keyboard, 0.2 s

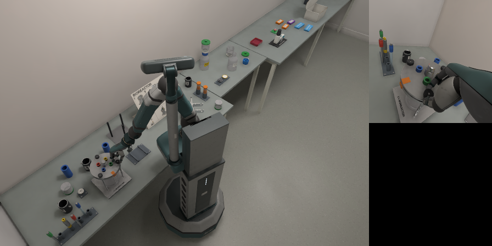R -393 1298 811, -4 94 -34, -99 0 12, 7, tips 9 32 123, 17 62 125, 6 45 63. Base. Camera 1502, 0 76 65, 100 0 0

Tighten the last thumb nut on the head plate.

> f1 k5 e5 j1 x7
